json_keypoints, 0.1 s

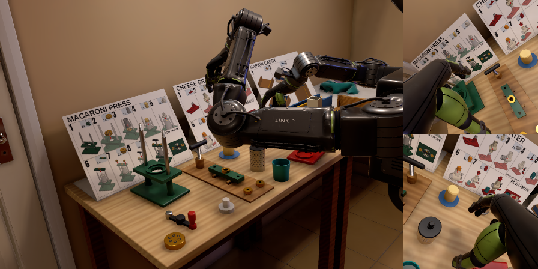R 528 -77 182, 2 16 -99, 99 -15 0, 85, tips 15 -3 124, 24 97 125, 7 97 125, -10 40 66, -21 39 60. L 536 143 330, 0 0 -100, -100 0 0, 96, tips 15 12 123, 23 -106 124, 6 -106 125, -10 -40 66, -22 -39 60. Base. Camera -205 918 611, 69 -62 -36, -69 -72 -8
{"right": {"points": [524.7, -95.4, 300.1, 475.7, -68.9, 181.5, 579.7, -84.5, 181.6], "thumb": [15.5, -3.2, 124.0], "index": [24.0, 96.5, 125.5], "middle": [6.7, 97.3, 124.9], "ring": [-9.7, 39.9, 65.8], "little": [-21.5, 38.9, 59.6]}, "left": {"points": [536.6, 142.6, 449.9, 478.3, 142.8, 330.0, 594.3, 142.8, 329.7], "thumb": [15.1, 12.3, 123.0], "index": [23.2, -105.5, 124.3], "middle": [5.9, -106.2, 125.3], "ring": [-9.8, -40.4, 66.3], "little": [-21.7, -39.2, 60.1]}, "base": [0.0, 0.0, 0.000]}

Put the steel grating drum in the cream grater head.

{"right": {"points": [536.3, -51.4, 275.9, 489.0, -21.5, 157.4, 591.8, -44.4, 157.4], "thumb": [15.5, -3.3, 124.0], "index": [23.9, 96.7, 125.4], "middle": [6.6, 97.7, 125.5], "ring": [-9.8, 39.9, 65.8], "little": [-21.3, 38.9, 59.8]}, "left": {"points": [536.6, 143.3, 450.0, 478.4, 143.3, 330.1, 594.4, 143.4, 329.9], "thumb": [15.0, 12.0, 123.1], "index": [22.6, -105.6, 124.2], "middle": [5.5, -106.2, 125.3], "ring": [-9.8, -40.6, 66.5], "little": [-21.4, -39.5, 60.4]}}
